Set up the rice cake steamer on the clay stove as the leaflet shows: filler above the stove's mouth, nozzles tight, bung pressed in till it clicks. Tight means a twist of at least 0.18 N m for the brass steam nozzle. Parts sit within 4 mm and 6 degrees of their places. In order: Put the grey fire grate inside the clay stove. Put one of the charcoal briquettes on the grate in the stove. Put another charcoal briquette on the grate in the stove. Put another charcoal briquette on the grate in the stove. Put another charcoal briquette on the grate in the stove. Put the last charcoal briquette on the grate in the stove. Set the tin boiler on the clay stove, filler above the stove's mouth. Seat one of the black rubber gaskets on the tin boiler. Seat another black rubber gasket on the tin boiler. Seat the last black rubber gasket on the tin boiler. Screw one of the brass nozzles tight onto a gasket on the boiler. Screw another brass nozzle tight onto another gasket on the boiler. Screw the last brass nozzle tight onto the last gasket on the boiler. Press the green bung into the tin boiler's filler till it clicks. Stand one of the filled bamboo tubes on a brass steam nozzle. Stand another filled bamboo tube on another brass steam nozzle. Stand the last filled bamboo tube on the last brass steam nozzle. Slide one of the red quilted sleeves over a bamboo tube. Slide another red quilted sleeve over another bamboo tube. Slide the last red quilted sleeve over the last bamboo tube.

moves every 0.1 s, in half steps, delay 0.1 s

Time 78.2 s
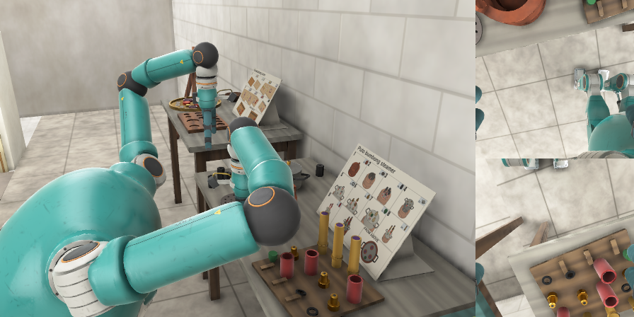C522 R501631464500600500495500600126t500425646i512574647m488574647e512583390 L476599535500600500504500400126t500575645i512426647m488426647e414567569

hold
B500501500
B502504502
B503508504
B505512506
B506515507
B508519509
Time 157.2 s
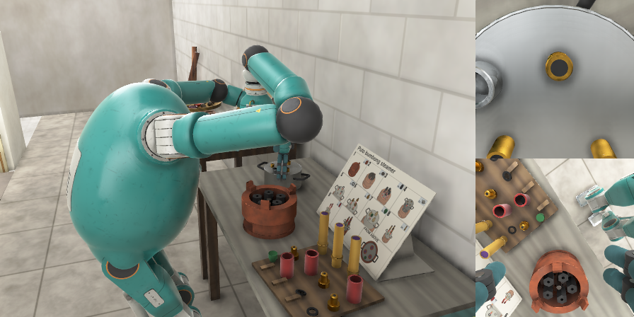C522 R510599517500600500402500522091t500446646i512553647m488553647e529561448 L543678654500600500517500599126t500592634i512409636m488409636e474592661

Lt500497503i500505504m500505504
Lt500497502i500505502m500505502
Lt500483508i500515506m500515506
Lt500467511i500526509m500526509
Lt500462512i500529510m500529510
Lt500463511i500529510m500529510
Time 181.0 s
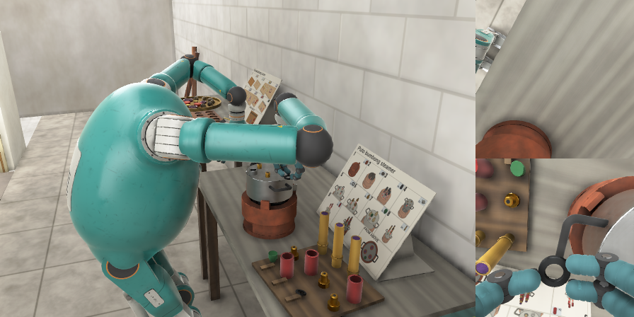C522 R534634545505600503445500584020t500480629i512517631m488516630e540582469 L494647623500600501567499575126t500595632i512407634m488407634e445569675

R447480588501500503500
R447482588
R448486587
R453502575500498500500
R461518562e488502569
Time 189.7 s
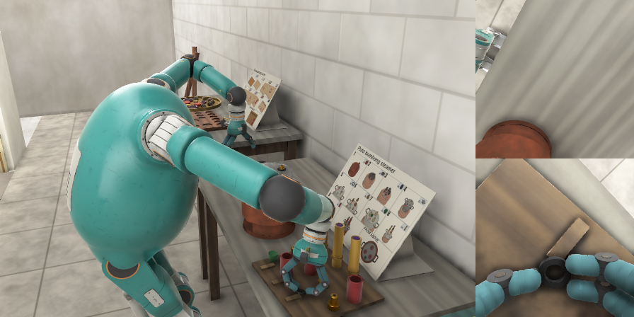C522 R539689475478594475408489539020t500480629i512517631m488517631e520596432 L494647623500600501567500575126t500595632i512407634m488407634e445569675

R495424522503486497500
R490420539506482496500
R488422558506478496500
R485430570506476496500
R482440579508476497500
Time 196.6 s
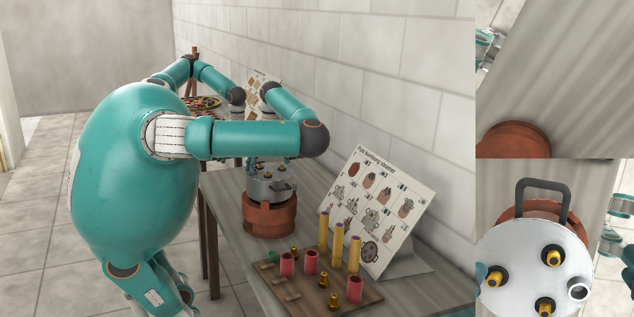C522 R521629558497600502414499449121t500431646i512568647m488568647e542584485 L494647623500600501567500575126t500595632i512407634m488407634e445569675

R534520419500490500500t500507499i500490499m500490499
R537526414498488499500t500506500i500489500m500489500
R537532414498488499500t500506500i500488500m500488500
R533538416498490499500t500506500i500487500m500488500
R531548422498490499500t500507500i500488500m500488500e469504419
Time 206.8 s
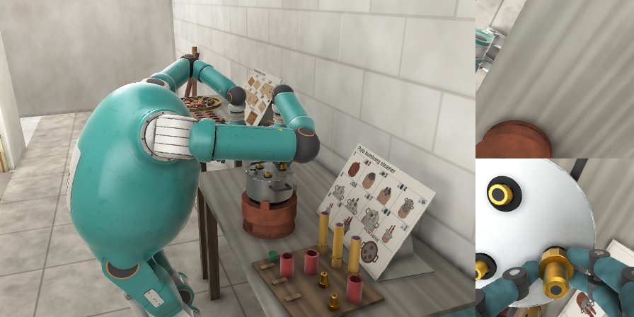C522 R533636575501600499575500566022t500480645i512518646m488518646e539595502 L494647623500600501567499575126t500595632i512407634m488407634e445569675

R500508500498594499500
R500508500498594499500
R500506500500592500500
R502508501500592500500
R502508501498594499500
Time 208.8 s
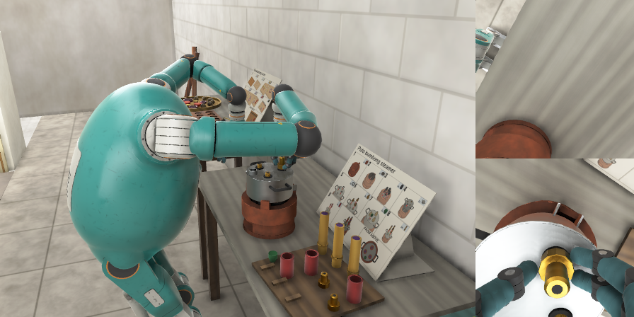C522 R533636575500600499580499441031t500475645i512523647m488522646e540590502 L494647623500600501567499575126t500595632i512407634m488407634e445569675

R501502498501382503500t500499500i500502500m500502500
R503500499500382500500i500502500m500502500
R500500500502384501500
R500500500501384503500
R501500498499382502500i500501500m500501500
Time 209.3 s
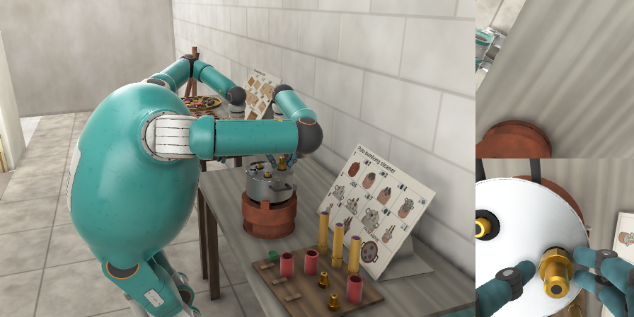C522 R533636575500600500590500543035t500474645i512525647m488525646e540587501 L494647623500600501567499575126t500595632i512407634m488407634e445569675

R501500498500382500500e501490498
R500500500502384501500t500499500
R502500501502384501500
R502502501500384500500
R502502501500382500500
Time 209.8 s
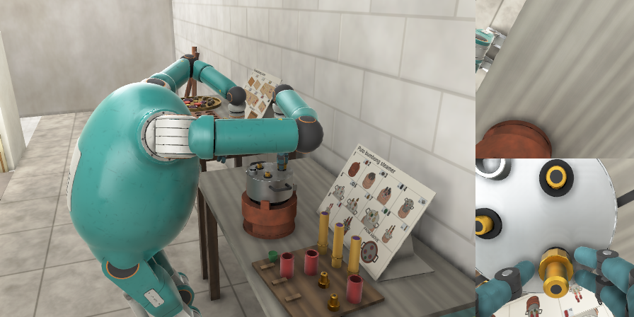C522 R533636575500600500504500600036t500473645i512526647m488526646e541586500 L494647623500600501567499575126t500595632i512407634m488407634e445569675

R500500500499382502500
R500500500501384503500e500492500
R500500500502384501500
R502500501502382501500
R499502502500382500500
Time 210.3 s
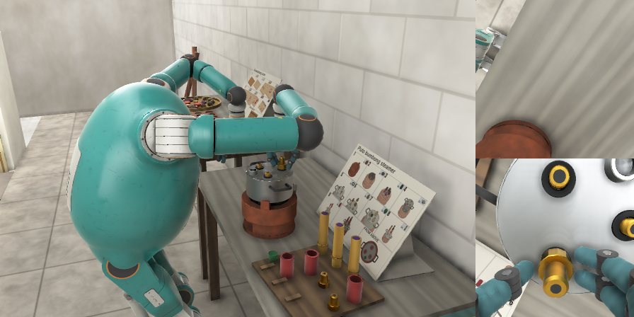C522 R533636575500600500413500550036t500473645i512526647m488526646e541585500 L494647623500600501567499575126t500595632i512407634m488407634e445569675

R499500502500384500500
R499500502500382500500
R500500500502382501500
R500500500502384501500e500492500
R500500500500384500500t500503500i500496500m500496500
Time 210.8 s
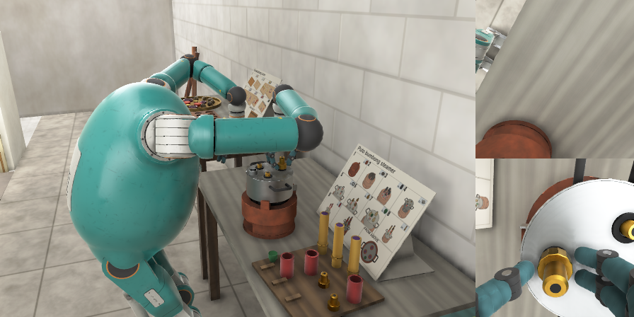C522 R533636575500600500416500446036t500473645i512526647m488526646e541586501 L494647623500600501567500575126t500595632i512407634m488407634e445569675

R499500502500382500500t500504500i500495500m500495500
R499502502499390502500i500495500
R500500500499430502500t500504500i500495500m500495500
Rt500504501i500495500m500495500
Ri500499500m500495500
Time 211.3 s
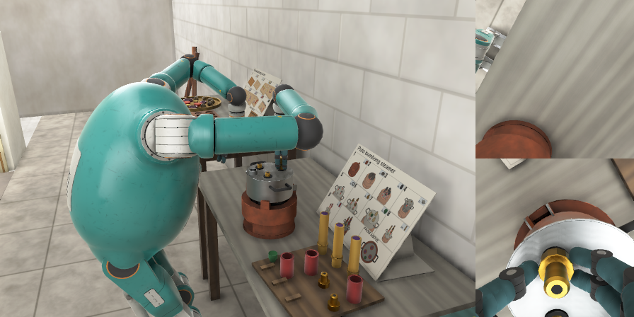C522 R533636575499600499485499401027t500477645i512521647m488521647e540585501 L494647623500600501567500575126t500595632i512407634m488407634e445569675

Rt500506498i500494498m500495498
Rt500514494i500488496m500490496
Rt500521490i500483493m500484493
R500500500500506500500t500520491i500484494m500485494
R500504500501536498500t500520491i500483494m500483494
R500506500501570498500
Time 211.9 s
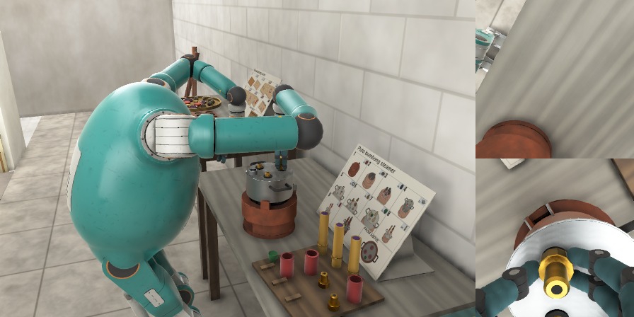C522 R533636575500600499480499402022t500480645i512519646m488519646e540585501 L494647623500600501567500575126t500595632i512407634m488407634e445569675

R500510500500588500500t500520492
R500510500500592500500
R500510500500592500500
R501510498500592500500
R501508498498590499500
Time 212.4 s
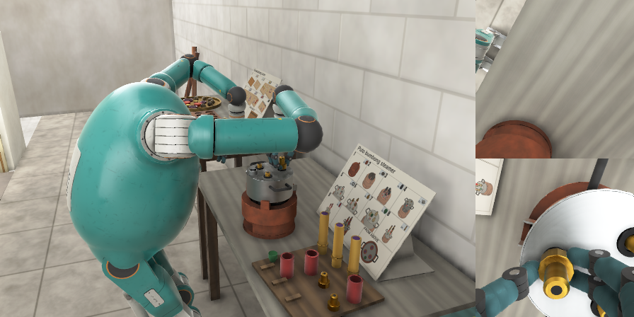C522 R534637575500600500416500446022t500480645i512519646m488519646e540586501 L494647623500600501567499575126t500595632i512407634m488407634e445569675

R500508500498592499500
R500508500500592500500
R501508498500590500500
R501508498498590499500
R500508500498592499500
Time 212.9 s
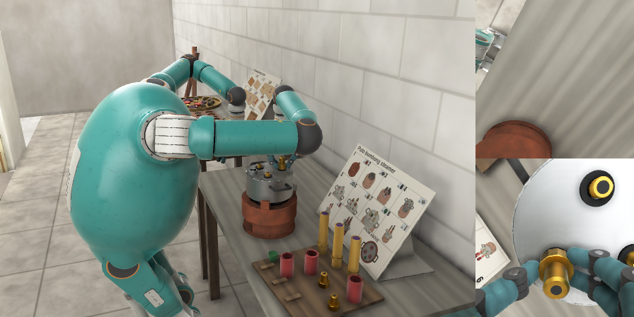C522 R534637575500600500404500526022t500480645i512519646m488518646e540588501 L494647623500600501567500575126t500595632i512407634m488407634e445569675

R500508500498592499500
R501510498500592500500
R501510498500592500500
R500508500498592499500
R500508500498592499500
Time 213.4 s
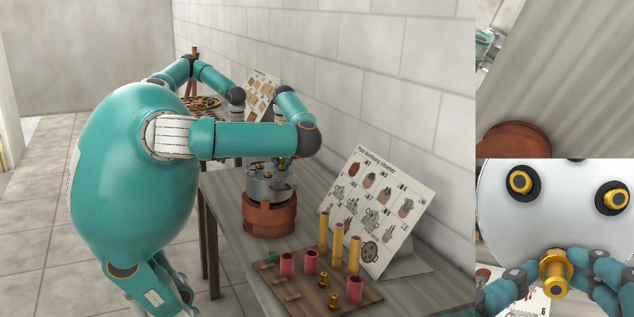C522 R534637575500600500456500590022t500479645i512518646m488518646e540590501 L494647623500600501567499575126t500595632i512407634m488407634e445569675

R500510500498592499500
R500510500500590500500
R500510500500590500500
R498510499498592499500
R498508499498592499500
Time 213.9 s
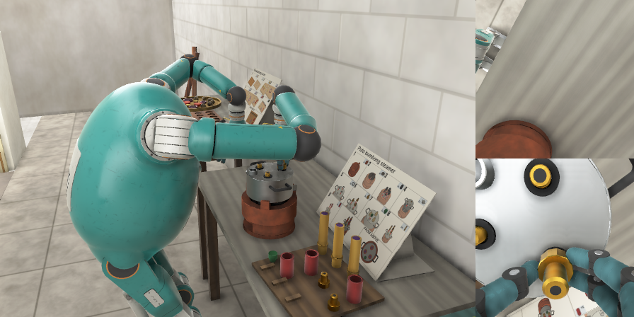C522 R533637575500600500537500593022t500479645i512518646m488518646e540593501 L494647623500600501567499575126t500595632i512407634m488407634e445569675

R500510500500592500500
R500510500499592502500
R500508500499592502500
R500510500498592499500
R500510500498592499500
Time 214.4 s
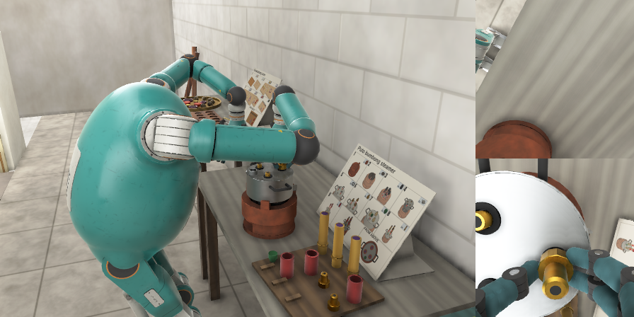C522 R533637575500600500594500534022t500479645i512518646m488518646e539595502 L494647623500600501567499575126t500595632i512407634m488407634e445569675

R500508500500590500500
R501510498500590500500
R501510498500592500500
R501508498500592500500
R501508498500592500500
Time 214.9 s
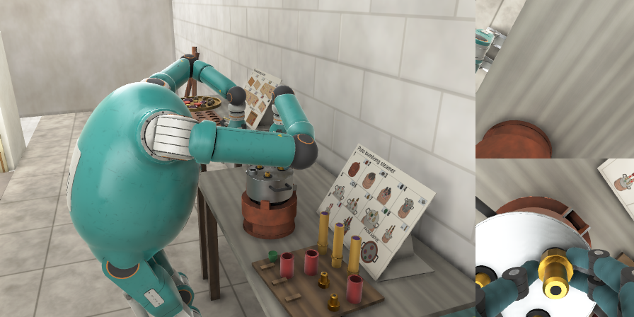C522 R533637575501600500588500453022t500479645i512518646m488518646e538599502 L494647623500600501567499575126t500595632i512407634m488407634e445569675

R501510498499592502500
R501510498499576502500
R501508498498540499500
Rt500521491i500484495m500485495
hold
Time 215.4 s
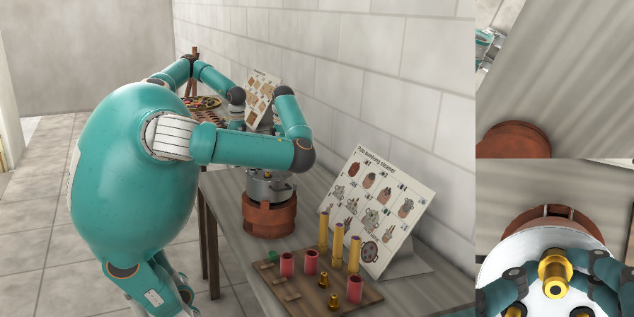C522 R533637575501600500547499412022t500479645i512518646m488518646e537602504 L494647623500600501567499575126t500595632i512407634m488407634e445569675

hold
Rt500512496i500491498m500491498e504496495
R501506498499500502500t500501500i500499500m500499500
R501504498t500499500i500501500m500501500e505486493
R501504498500492500500t500498500i500503500m500503500e506474492
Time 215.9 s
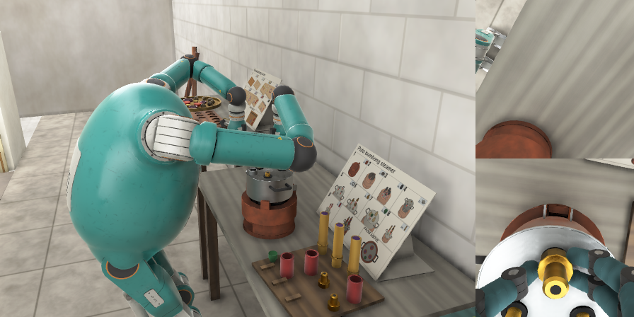C522 R533637575500600500547499412024t500478645i512519647m488519646e538601504 L494647623500600501567500575126t500595632i512407634m488407634e445569675

R500502500500450500500t500497500i500503500m500504500e513442486
R500498500501408503500t500497500i500504500m500504500e513440486
R501496498501388503500
R499500497501384503500i500503500m500503500
R500500500501382503500
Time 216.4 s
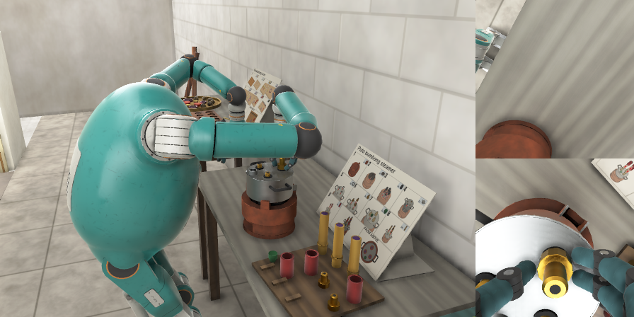C522 R533637575500600500592500460033t500474645i512524647m488524646e540591501 L494647623500600501567499575126t500595632i512407634m488407634e445569675

R500500500502382501500t500499500i500502500m500502500
R501500498500384500500
R501500498500382500500e501488498
R500500500502382501500
R500500500502382501500
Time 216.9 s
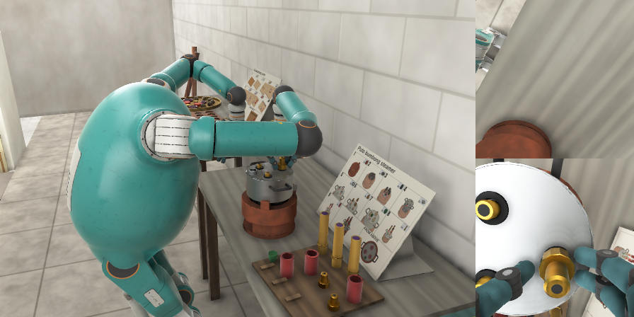C522 R533637574499600500578501563036t500473645i512526647m488526646e540589500 L494647623500600501567499575126t500595632i512407634m488407634e445569675

R501502498500384500500
R503500499500384500500
R502500501502384501500
R500500500502382501500
R500502500502382501500e503492499
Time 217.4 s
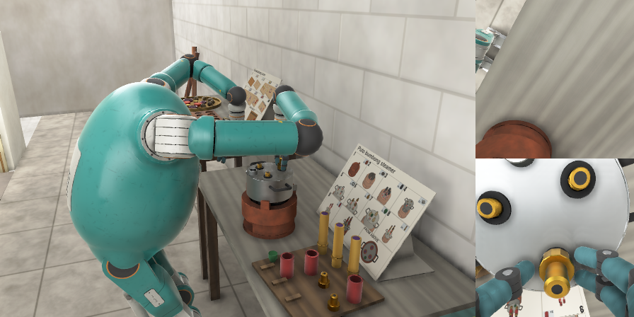C522 R533637574499600500481500598036t500473645i512526647m488526646e540588500 L494647623500600501567500575126t500595632i512407634m488407634e445569675

R502502501500382500500
R502500501500384500500
R499498502502384501500
R499500502502382501500
R499500502502382501500
